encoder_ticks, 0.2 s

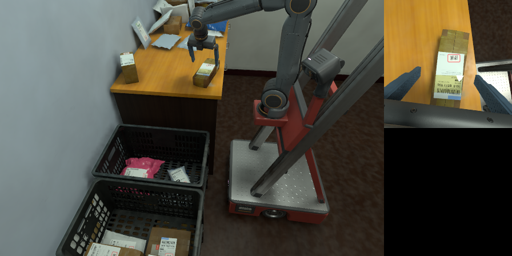R joints 15 -5 116 -20 70 96, 499 -194 870, -8 -32 -94, -97 24 0, 128. Torso joints 336. Camera 377 977 1495, 13 -71 -70, -99 -15 -3
2221,1986,3371,1815,2842,3139,128,336

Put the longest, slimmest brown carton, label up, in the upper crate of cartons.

2232,1989,3376,1806,2830,3132,128,336
